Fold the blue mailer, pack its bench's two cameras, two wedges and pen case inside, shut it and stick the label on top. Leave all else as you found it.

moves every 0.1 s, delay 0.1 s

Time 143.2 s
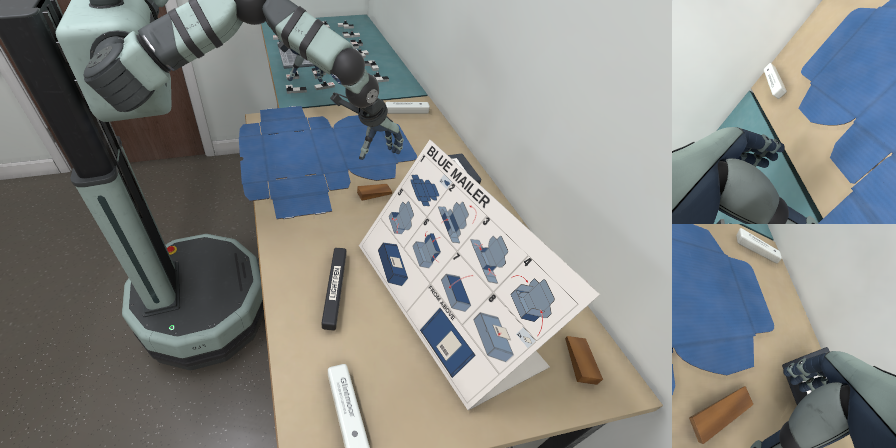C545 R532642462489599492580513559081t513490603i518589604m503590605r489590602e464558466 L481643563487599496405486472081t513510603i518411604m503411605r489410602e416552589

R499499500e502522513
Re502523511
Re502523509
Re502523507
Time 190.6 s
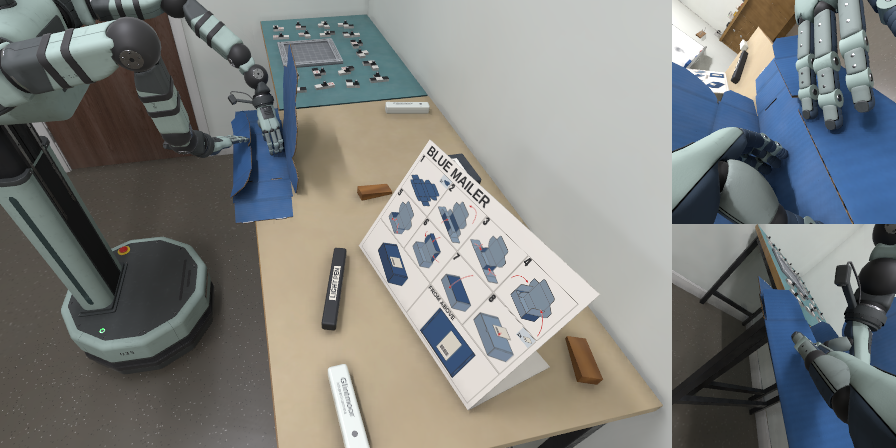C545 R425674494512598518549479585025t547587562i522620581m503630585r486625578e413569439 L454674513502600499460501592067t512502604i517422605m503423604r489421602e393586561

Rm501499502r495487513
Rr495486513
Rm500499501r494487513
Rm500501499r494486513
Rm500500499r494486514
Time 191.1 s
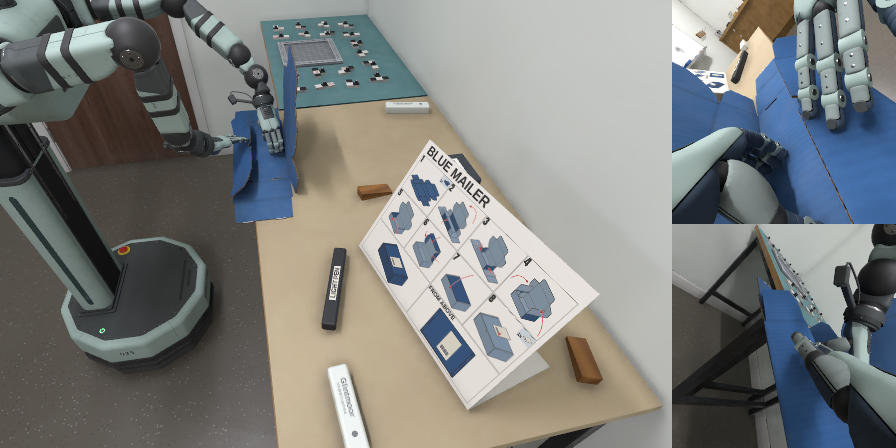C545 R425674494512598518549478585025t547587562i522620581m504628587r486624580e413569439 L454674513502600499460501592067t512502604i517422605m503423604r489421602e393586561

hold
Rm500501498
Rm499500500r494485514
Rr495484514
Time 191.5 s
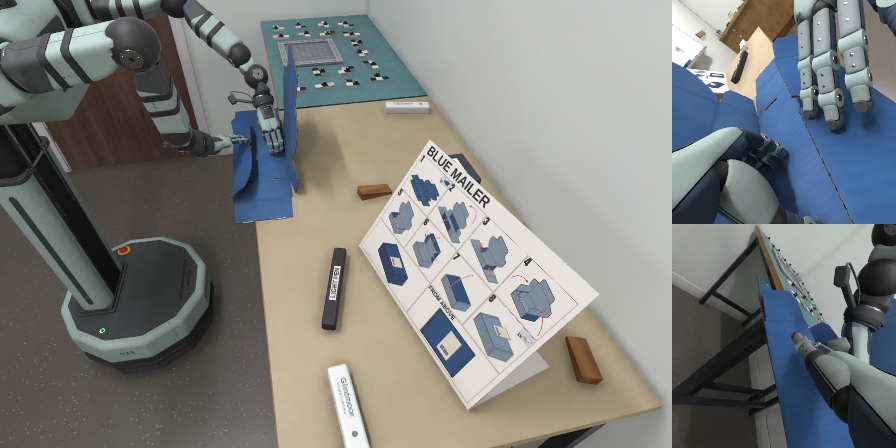C545 R425673494512598518549478585025t547587562i522620581m504629585r485623580e413569439 L454674513502600499460501592067t512502604i517422605m503423604r489421602e393586561

Rr495483514
hold
Rr494486512
Rr494485513
hold
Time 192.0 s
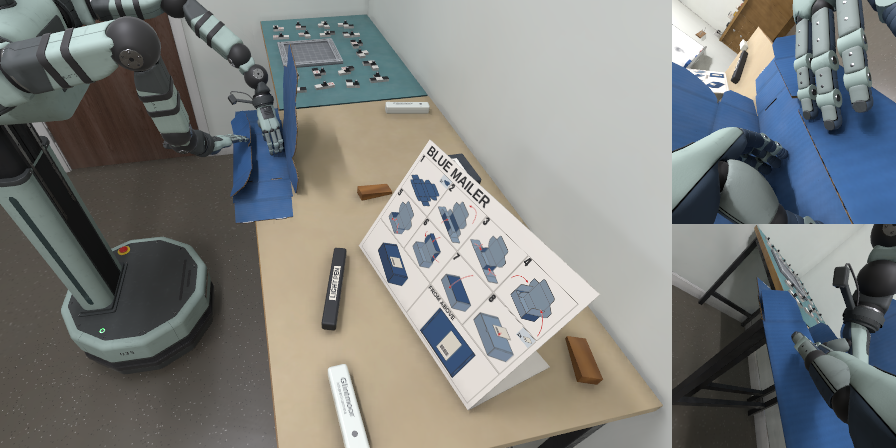C545 R425673495512598518548478585025t547587562i522620581m503629586r485622581e413568439 L454674513502600499460501592067t512502604i517422605m503423604r489421602e393586561

hold
hold
Rr494484513
hold
Rr494484514
hold
Rr494483514
hold
hold
hold
Rr495483514
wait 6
Rr495483515
hold
hold
Rr495483514
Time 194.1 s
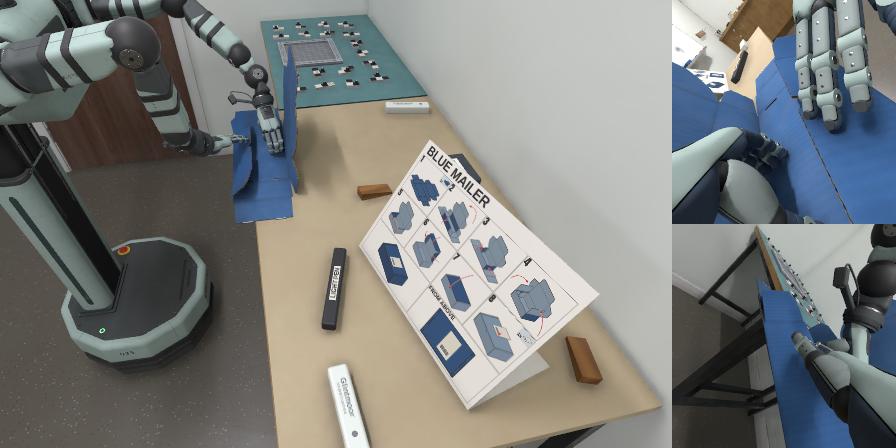C545 R425673495513598518548478585025t547587562i522620581m503629586r485622582e413568439 L454674513502600499460501592067t512502604i517422605m503423604r489421602e393586561

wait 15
Rr495483513
hold
hold
R493503495
R481494493r496482514
R472491492r497484511
R466493493r498491506
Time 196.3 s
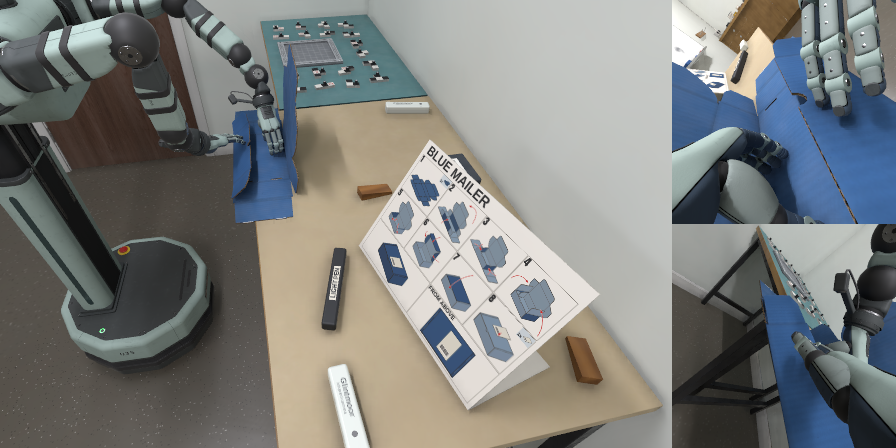C545 R421671493511598517549480585025t547587562i522620581m503629586r482611591e413566439 L454674513501600499460501592067t512502604i518422605m504423604r489421602e393585561

R464498492r498497502e501503494
R465502490r503509495e504512490
R467502486500500501500r505513492e505517487
R468498483r505512492
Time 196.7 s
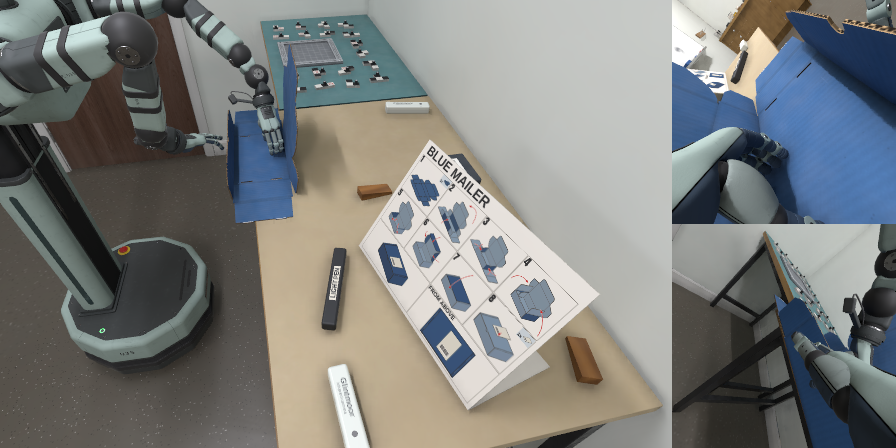C545 R406670490509598515550482585025t547587562i522620581m503629586r481605595e413567436 L454674513501600499460501592067t512502604i518422605m504423604r489421602e393585561

R480486479r502508493
R498472476r500507493
R512466476 L496512503
R520468476
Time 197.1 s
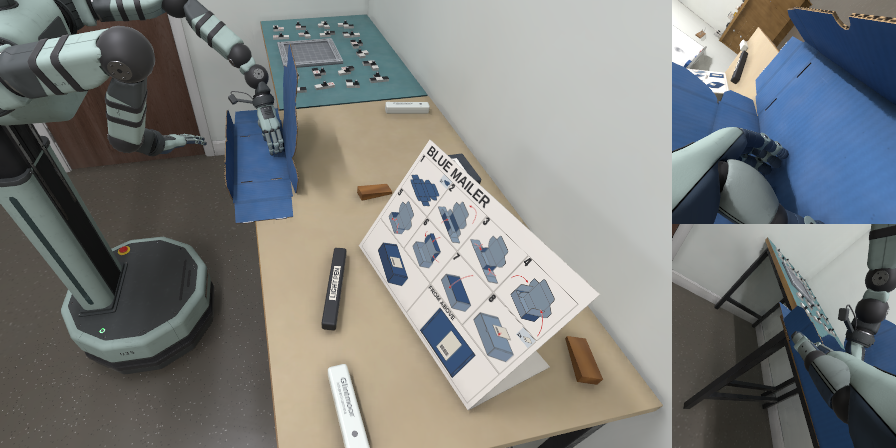C545 R398663481509598515550482585025t547587562i522620581m503629586r485619585e413566426 L454674513501600499460501592067t512502604i518422605m504423604r489421602e393585561

R527476478499504501500 L497511503
R532487482498511503500
R537494484497514503500
R541495484497514503500
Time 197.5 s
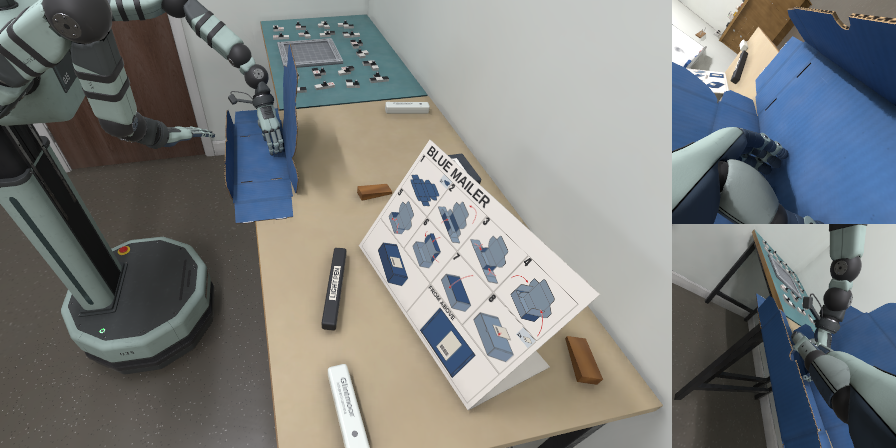C545 R409653471508599514556484581025t547587562i522620581m503629586r485622582e405547421 L454674513501600499460501592067t512502604i517422605m503423604r489421602e393585562

R544495482497513503500 L497510503
R545496482497513503500
R544496482497513502500
R544495482497513502500
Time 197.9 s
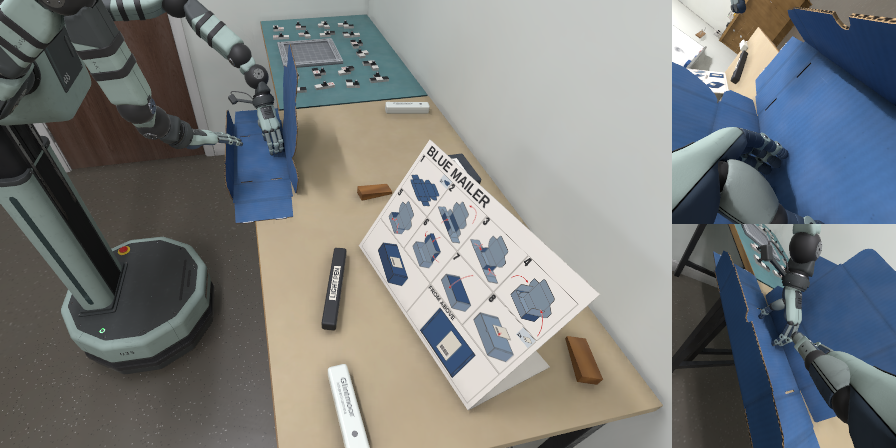C545 R427651464505600508572490569025t547587562i522620581m503629586r485622582e400539426 L454674513501600499460501592067t512502604i517422605m504423604r489421602e393585562

R544495482497513502500
R545496482497513503500 L497509502
R544496483497513503500
R544496483497513502500
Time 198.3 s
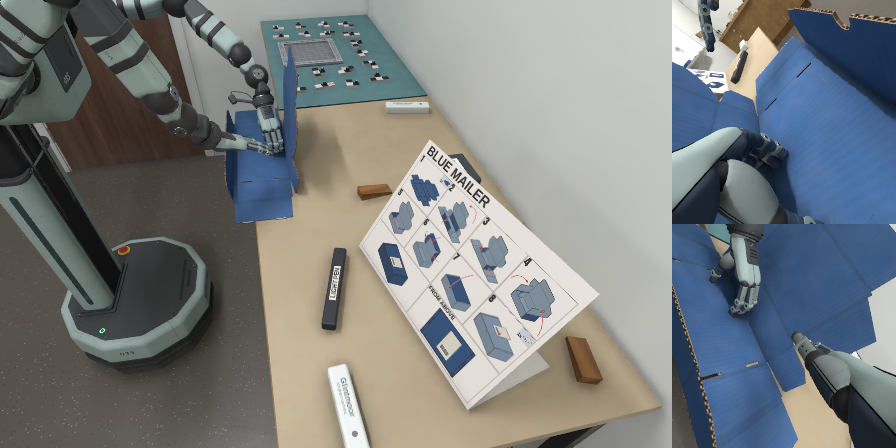C545 R447649455502600503584496554025t547587562i522620581m503629586r485622582e400538428 L454674513501600499460501592067t512502604i517422605m503423604r489421602e393585562

R532497487498510501500
R513499494
hold
hold
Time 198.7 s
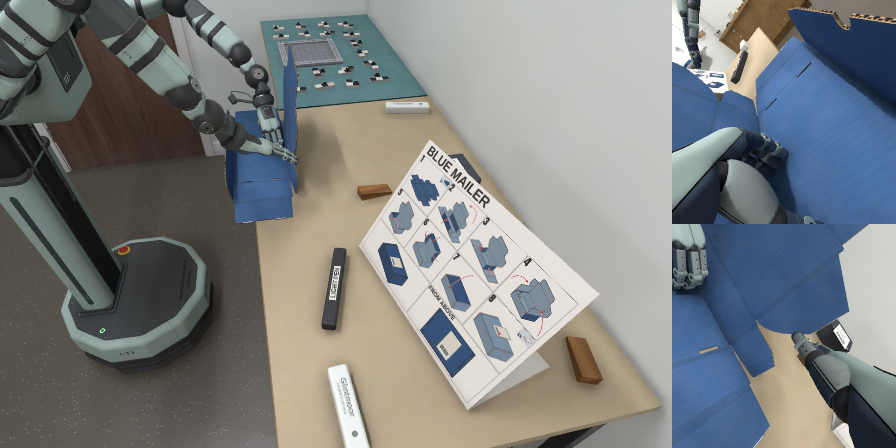C545 R460648450500600500591500542025t547587562i522620581m503629586r485622582e401541430 L454674513501600499460501592067t512502604i517422605m504423604r489421602e393585562

hold
hold
hold
R500501501
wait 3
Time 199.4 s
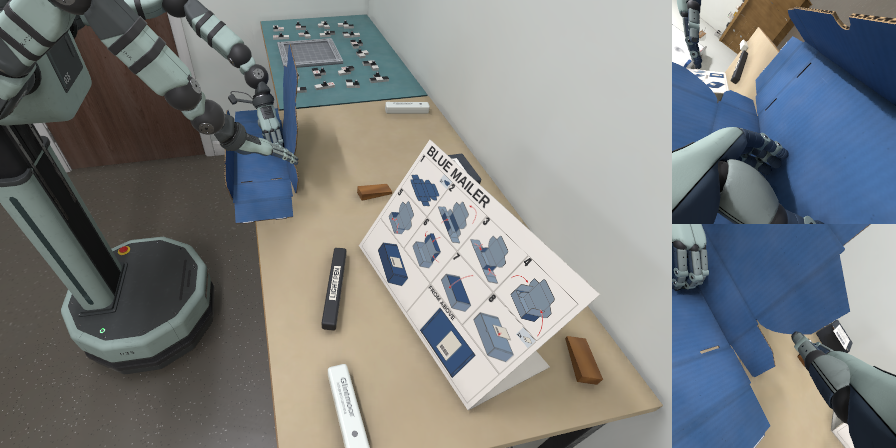C545 R460648450500600500591500542025t547587562i522620581m503629586r485622582e401541430 L454674513501600499460501592067t512502604i517422605m504423604r489421602e393585562

Rt504498501i500499502
Rt517482511i499491510m500494506r501498502
Rt517457527i497481517m500484513r502491509
Rt497434538i496474519m500471517r503484513
Rt460422533i497481512m500471513r504473517
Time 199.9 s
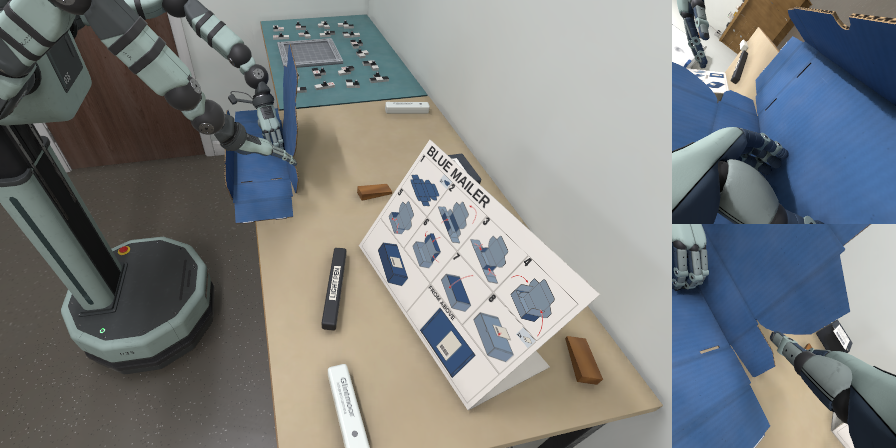C545 R460648450500600500591500542038t564563579i520608594m503618595r486617587e401541430 L454674513501600499460501592067t512502604i517422605m504423604r489421602e393585562

Rt454442518i498485507m500479507
Rt462465503m500488502r502485507
Rt482483497
Rt492495499i500499500m500497500r500497501
